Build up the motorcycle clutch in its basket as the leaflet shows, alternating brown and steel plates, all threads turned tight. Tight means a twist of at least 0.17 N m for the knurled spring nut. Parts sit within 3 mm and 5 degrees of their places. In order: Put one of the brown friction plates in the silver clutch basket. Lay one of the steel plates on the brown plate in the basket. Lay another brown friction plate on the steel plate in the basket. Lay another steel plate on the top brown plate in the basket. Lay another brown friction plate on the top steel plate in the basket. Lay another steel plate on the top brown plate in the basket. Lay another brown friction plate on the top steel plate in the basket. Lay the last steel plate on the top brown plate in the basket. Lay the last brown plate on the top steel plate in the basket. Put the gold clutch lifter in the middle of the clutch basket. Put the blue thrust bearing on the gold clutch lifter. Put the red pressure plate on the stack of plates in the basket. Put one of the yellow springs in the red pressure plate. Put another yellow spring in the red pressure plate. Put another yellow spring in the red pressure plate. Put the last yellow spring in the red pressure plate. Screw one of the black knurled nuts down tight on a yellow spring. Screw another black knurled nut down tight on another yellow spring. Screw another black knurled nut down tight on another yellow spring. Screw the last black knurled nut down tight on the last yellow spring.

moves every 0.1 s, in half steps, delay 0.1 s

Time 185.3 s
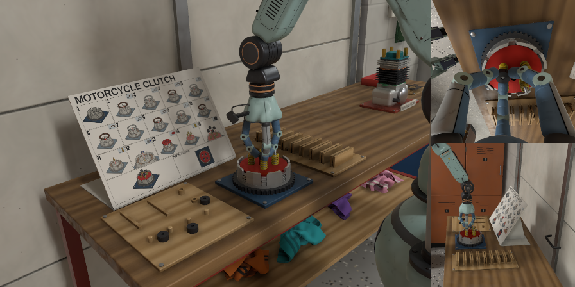C521 R524598479501600500493500600018t500483646i515509646m485508647e563467440

R500500500501612502500
R500498500500610500500
R500498500500608500500
R500500500502610499500
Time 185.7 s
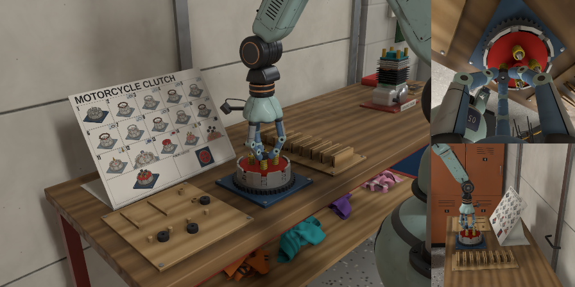C521 R524598479500600500576500564018t500483646i515509646m485508647e563467440

R500498500502610499500t500510495i488493494m514491492
R500498500501608502500
R500498500501610502500
R500498500500610500500
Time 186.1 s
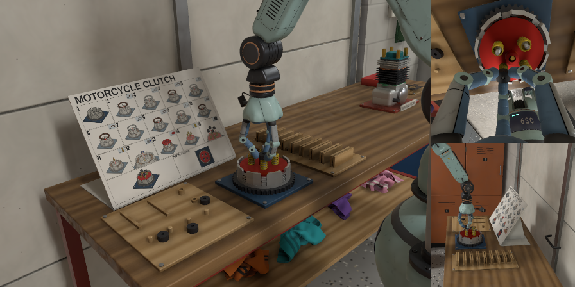C521 R524598479500600500599500487018t500483646i515509646m485509647e563467440

R500498500500586500500
R500498500500542500500
hold
hold
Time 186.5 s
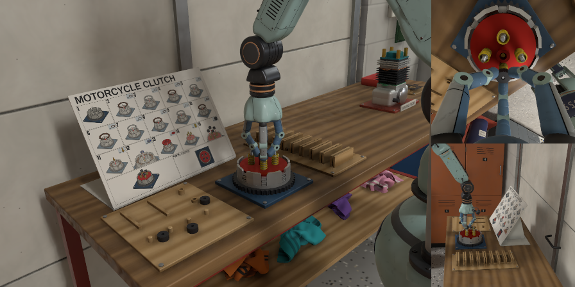C521 R524598479500600500581500441018t500483646i515509646m485509647e563467440

R500496500502484499500t500508496i490495495m510493494
R500492500502462499500t500503499i497498499m504497499
R500490500500428500500t500499500i501500500m499501500
R500490500498398501500t500497500i503501500m498502500
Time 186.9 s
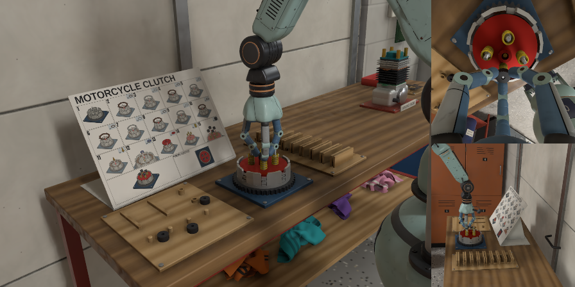C521 R524597479500600500591500459020t500483646i516510647m484508648e563466440

R500494500500384500500
R500498500500384500500
R500500500500382500500i500500499
R500500500500382500500i499500500m499501500
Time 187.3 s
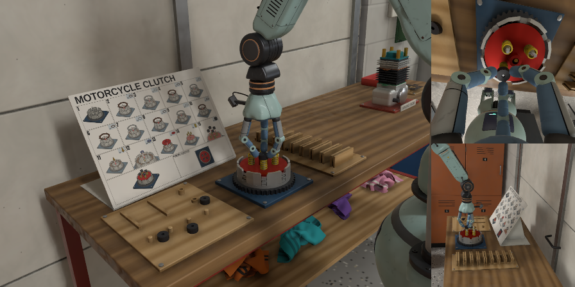C521 R524596479500600500591500542024t500480646i518510646m483510647e564466439

R500500500499382498500i500500501m499501499
R500500500499380498500t500499500
R500500500498380501500
R500500500498380501500
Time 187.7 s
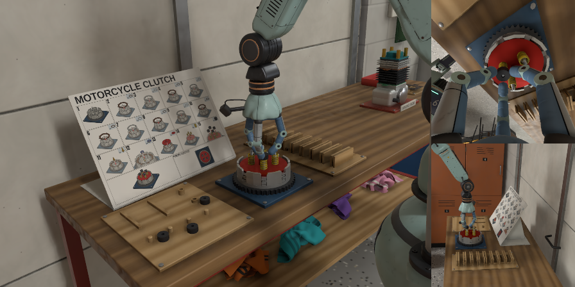C521 R524596479500600500523500597025t500480646i518510647m482511646e563466439

R500500500500384500500i500500499
R500500500500382500500
R500500500500382500500
R500500500500382500500
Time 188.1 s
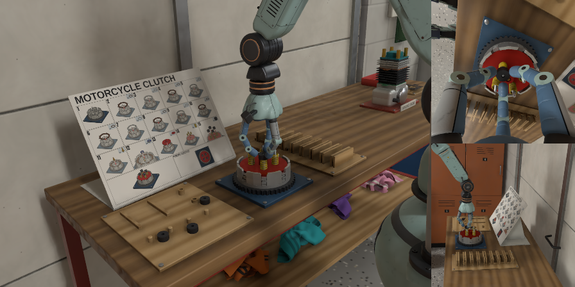C521 R524596479500600500448500586026t500479646i518510646m482511646e564466439

R500500500499382498500
R500500500499382498500
R500500500500382500500
R500500500500382500500
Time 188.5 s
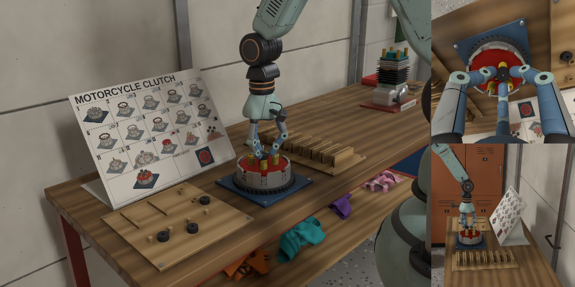C521 R524596479500600500400500502026t500479646i518510646m482511646e563466439

R500500500500382500500
R500500500500382500500
R500500500500384500500
R500500500499382498500
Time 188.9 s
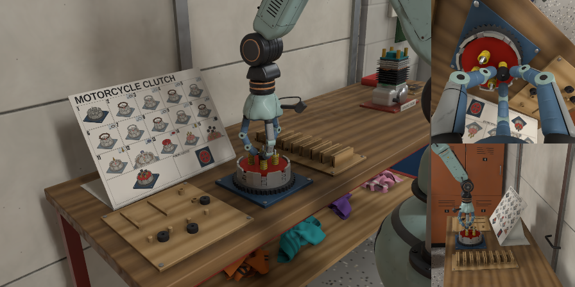C521 R524596479500600500436500423026t500479646i518510646m482511646e564466439

R500502500499382498500
R500506500500382500500
R500508500500382500500
R500506500500392500500
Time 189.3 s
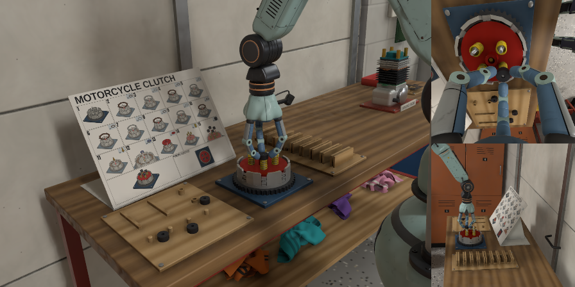C521 R524597479500600500519500402026t500479646i518510646m482511646e563466440

R500504500500430500500
hold
R500500500500496500500
hold
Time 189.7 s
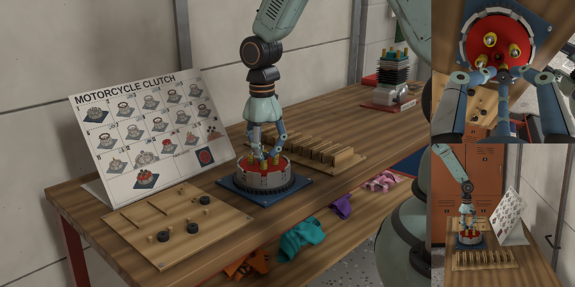C521 R524598479500600500558500418026t500479646i518510646m482511646e563466440

hold
Rt500504500i496498500m504498500
hold
Rt500504500m504498500
Rt500499500i501500500m504497500
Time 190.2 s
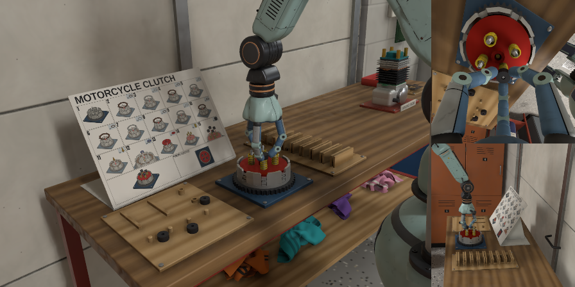C521 R524598479500600500558500418021t500481647i516509647m484510647e563466440

Rt500504499i495497498m504497498
Rt500508496i490494495m509495495
R500500500500502500500m509495495
R500500500500514500500
R500500500500532500500
R500500500500568500500
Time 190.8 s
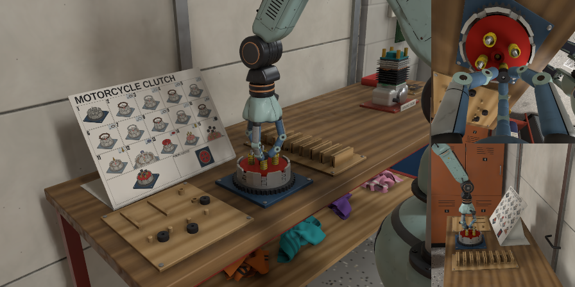C521 R524598479500600500556500417019t500482646i515509646m486509646e563466440

R502500499500600500500
R502500499500614500500i489495495m508494495
R500500500500618500500t500509496i488495494m510493494
R500500500500620500500t500510496i487494494m511493494
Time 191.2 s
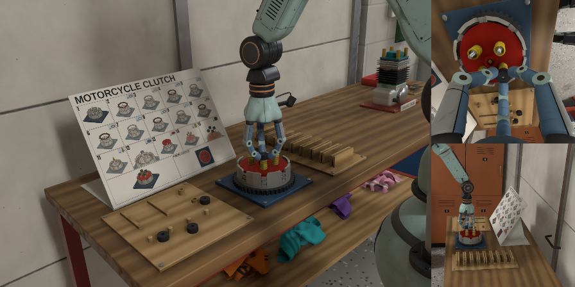C521 R524598479500600500491500400018t500482646i515508646m486509646e563467440

R500500500500618500500i487494493m512492493
R499500498500616500500
R499500498502618499500
R500500500502618499500
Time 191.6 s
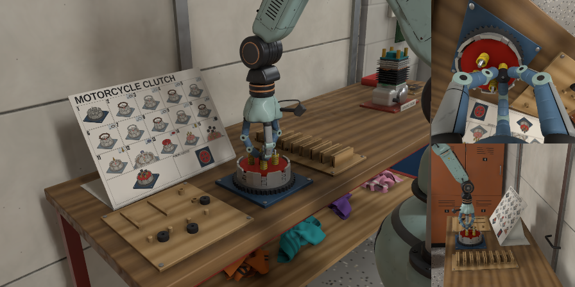C521 R524598479500600500423500436018t500482646i515508646m486508646e563467440

R500500500501618502500
R500500500501620502500
R500500500500618500500
R500500500500616500500
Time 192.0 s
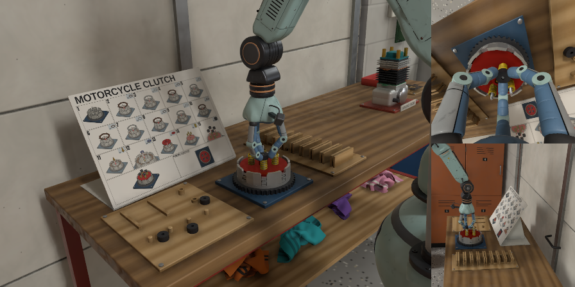C521 R525598479500600500405500532018t500482646i515508646m485508646e563467440

R500500500500616500500
R500500500501618502500
R500500500501620502500
R500500500500620500500
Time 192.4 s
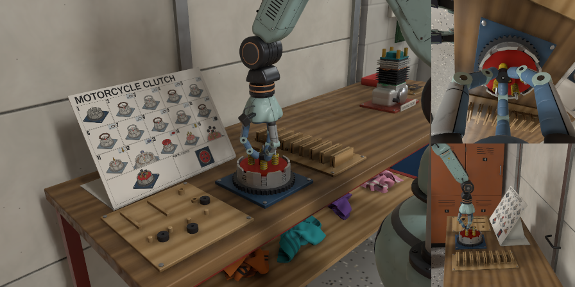C521 R525598479500600500464500593018t500482646i515508646m485508646e563467440

R500500500500618500500
R500500500502618499500
R500500500502616499500
R500500500500618500500
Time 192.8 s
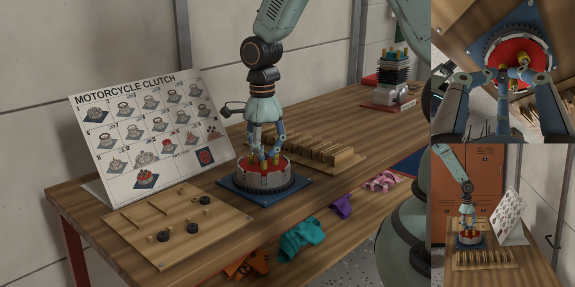C521 R525598479500600500551500586018t500482646i515508646m486508646e563467440

R500500500501620502500
R500500500500618500500
R500500500500618500500
R500500500502620499500
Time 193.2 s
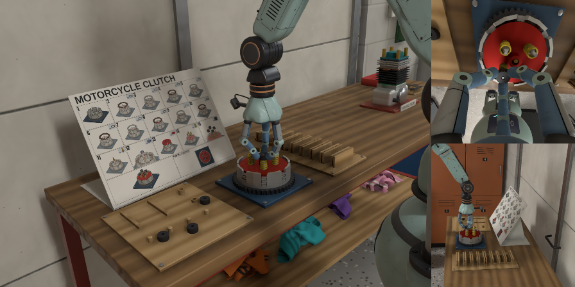C521 R524598479500600500597500525018t500483646i515508646m486508646e563467440

R500500500502610499500
R500500500500570500500
hold
Rt500509496i489496495m510493495
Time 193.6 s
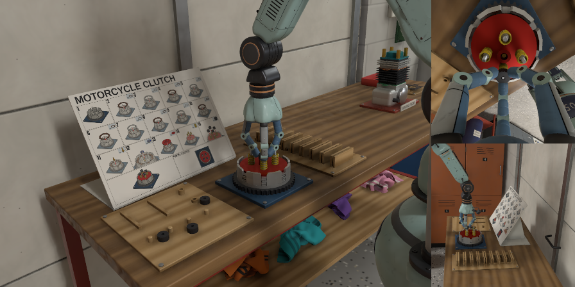C521 R524598479500600500583500444018t500483646i515508646m486508646e563467440

R500500500500500500500t500507497i491497497m508495496
R500500500500498500500t500505498i493498498m506496497
R500496500500484500500t500502499i498499499m502498499
R500494500500464500500t500499500i501500500m499500500
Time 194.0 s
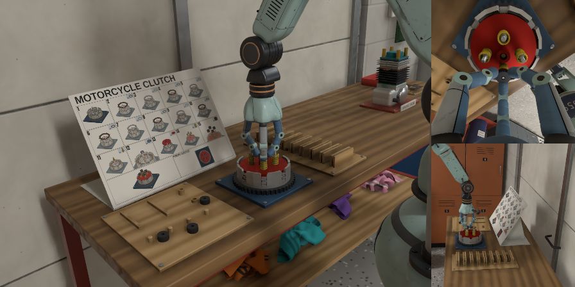C521 R524598479500600500582500443019t500482646i515509646m485509646e563467440

R500494500500430500500t500498500i502500500m499501500
R500492500500400500500i502500499
R500494500500386500500
R500498500500382500500
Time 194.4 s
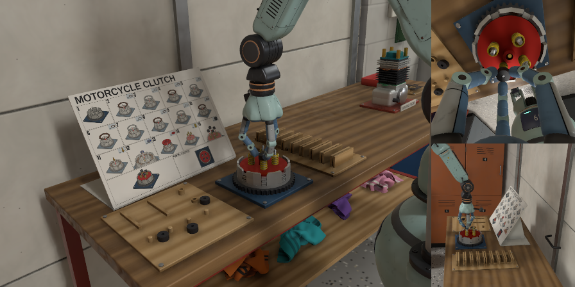C521 R524597479500600500599500489023t500481646i517510647m483509647e563466440

R500500500500382500500t500499500m499501500
R500500500500380500500i500501501
R500500500499380498500
R500500500499382498500i500501501
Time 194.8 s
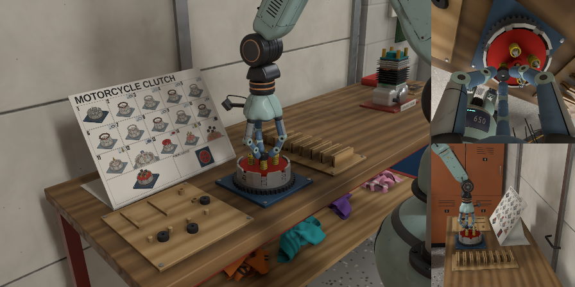C521 R524597479500600500571500570024t500480646i518510646m483510647e563466439

R500500500498382501500m499500500
R500500500498382501500
R500500500500382500500
R500500500500380500500
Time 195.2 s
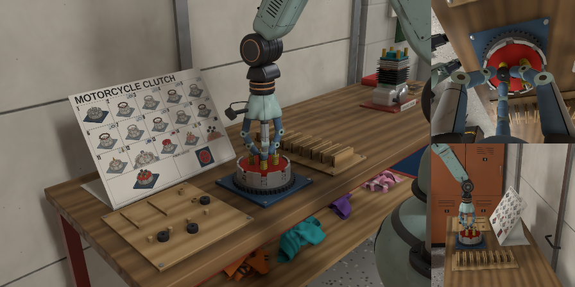C521 R524597479500600500501500600025t500479646i518511647m482510647e563466440

R500500500500382500500
R500500500500382500500
R500500500499384498500
R500500500499382498500
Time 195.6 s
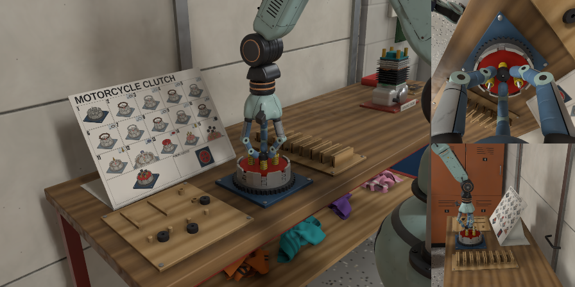C521 R524597479500600500416500554025t500479646i518511647m482510647e564466439

R500500500500382500500
R500500500500384500500
R500500500500382500500
R500500500500380500500
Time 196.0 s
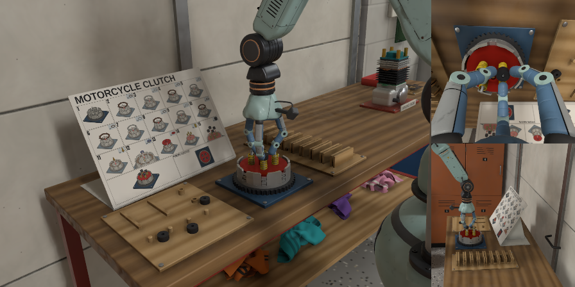C521 R525597479500600500405500469025t500479646i518511647m482510647e563466439

R500500500500382500500
R500500500499384498500
R500504500499384498500
R500506500500382500500
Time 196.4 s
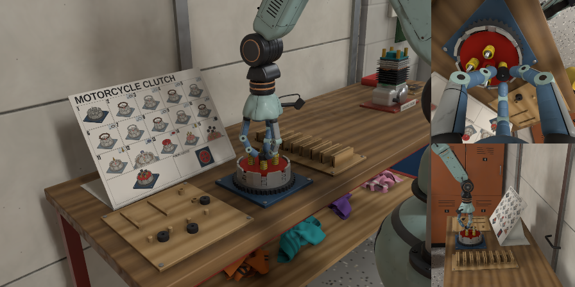C521 R525597479500600500455500411025t500479646i518511647m482510647e563466440

R500506500500382500500
R500506500500390500500
R500504500500432500500
R500502500500476500500
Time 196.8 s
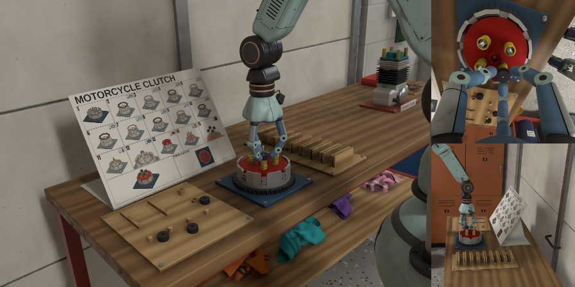C521 R524598479500600500549500413025t500479646i518511647m482510647e563466440

hold
hold
Rt500505500i495497500m504498500
hold
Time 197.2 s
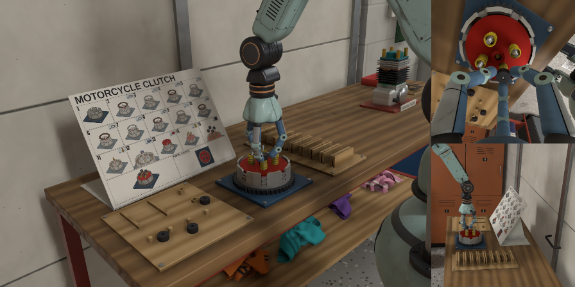C521 R524598479500600500558500419025t500479646i518511647m482510647e563467440

Rt500505500i495497500m505498500
Rt500501499i497498498m502499499
Rt500508496i488493493m511494494
Rt500516491i479487486m520489487
R500500500500502500500t500521489i474484482m525486483
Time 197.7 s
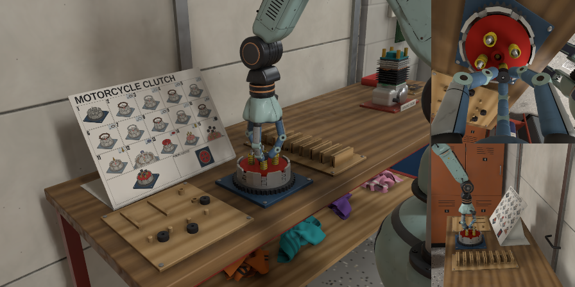C521 R524598479500600500558500419018t500483646i515509647m485509646e563467440

R500500500500514500500t500520489i475485483m524486484
R500498500500532500500t500517491i479486486m520487487
R500498500500564500500t500513494i483489490m515489491
R500498500500596500500
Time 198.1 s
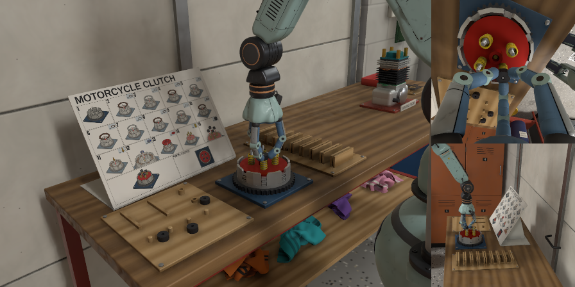C521 R524598479500600500548500412017t500483646i514509646m486509646e563467440

R500498500500610500500t500515493i481488489m516489490
R500500500500612500500t500517491i479487486m519487487
R500500500500612500500t500519490i477486485m521486486
R500498500500614500500t500520489i476485483m522485484
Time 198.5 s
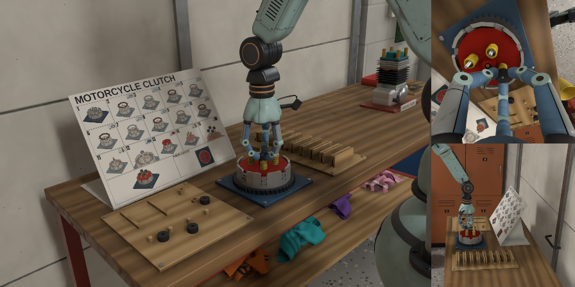C521 R524598479500600500463500407017t500483646i514509646m486508646e563467440

R500498500500614500500
R500498500500614500500
R500498500502614499500
R500498500502612499500
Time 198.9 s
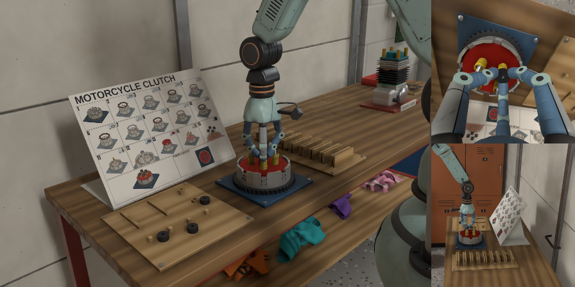C521 R524598479500600500405500467017t500483646i514509646m486508646e562467441

R502498499501614502500
R502498499501610502500t500518491i479487487m519487488
R500498500500598500500t500514493i483489490m515489491
R499498498500586500500t500516492i481488488m517487489
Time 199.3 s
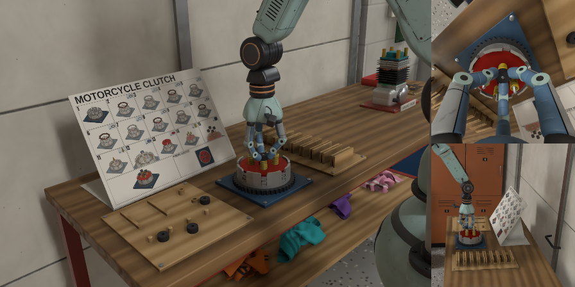C521 R524598479500600500412500548017t500483646i514508646m486509646e563467440

R499498498500580500500t500514493i483490490m514487491
R499498498500578500500t500515493i481490489m515486490
R499498498500578500500t500517491i478489487m517484488
R499498498500576500500t500519489i476488484m520483485
